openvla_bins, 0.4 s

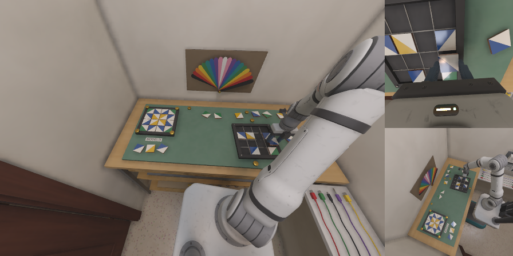R 459 68 723, 1 63 78, 100 1 -2, 47. Base. Camera 672, 0 -62 -78

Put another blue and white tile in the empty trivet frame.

127 130 132 128 128 128 86 128 128 128
